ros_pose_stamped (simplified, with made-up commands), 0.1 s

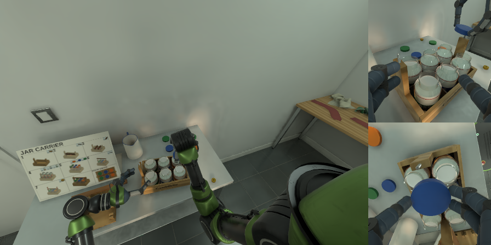R 526 -146 216, 13 6 -99, -94 32 -10, 51, tips 0 -33 145, 12 35 146, -12 34 147. L 482 66 185, 60 -74 -30, -77 -63 0, 85, tips 0 52 146, 12 -51 147, -12 -51 147. Base. Head -20 41. Camera 112 -28 808, 71 -26 -65, -34 -94 0
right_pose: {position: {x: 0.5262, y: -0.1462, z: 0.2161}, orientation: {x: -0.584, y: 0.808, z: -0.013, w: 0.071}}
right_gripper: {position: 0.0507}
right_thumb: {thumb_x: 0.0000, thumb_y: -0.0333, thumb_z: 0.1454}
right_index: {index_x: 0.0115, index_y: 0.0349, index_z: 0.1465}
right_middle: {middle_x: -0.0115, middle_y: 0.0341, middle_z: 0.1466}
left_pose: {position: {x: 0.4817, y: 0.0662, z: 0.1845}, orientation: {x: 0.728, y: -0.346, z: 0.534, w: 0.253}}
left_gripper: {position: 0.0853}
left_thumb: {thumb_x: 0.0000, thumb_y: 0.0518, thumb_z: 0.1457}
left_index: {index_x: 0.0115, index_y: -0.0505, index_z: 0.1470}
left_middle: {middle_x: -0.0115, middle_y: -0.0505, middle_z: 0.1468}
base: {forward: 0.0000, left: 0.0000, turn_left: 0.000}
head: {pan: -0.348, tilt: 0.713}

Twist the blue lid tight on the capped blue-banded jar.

right_pose: {position: {x: 0.5137, y: -0.0809, z: 0.1789}, orientation: {x: -0.676, y: 0.736, z: 0.017, w: 0.036}}
right_gripper: {position: 0.0358}
right_thumb: {thumb_x: 0.0000, thumb_y: -0.0222, thumb_z: 0.1435}
right_index: {index_x: 0.0115, index_y: 0.0262, index_z: 0.1454}
right_middle: {middle_x: -0.0115, middle_y: 0.0239, middle_z: 0.1451}
left_pose: {position: {x: 0.4716, y: 0.0145, z: 0.1608}, orientation: {x: 0.681, y: -0.383, z: 0.542, w: 0.309}}
left_gripper: {position: 0.0857}
left_thumb: {thumb_x: 0.0000, thumb_y: 0.0518, thumb_z: 0.1456}
left_index: {index_x: 0.0115, index_y: -0.0509, index_z: 0.1470}
left_middle: {middle_x: -0.0115, middle_y: -0.0508, middle_z: 0.1468}
base: {forward: 0.0000, left: -0.0001, turn_left: 0.000}
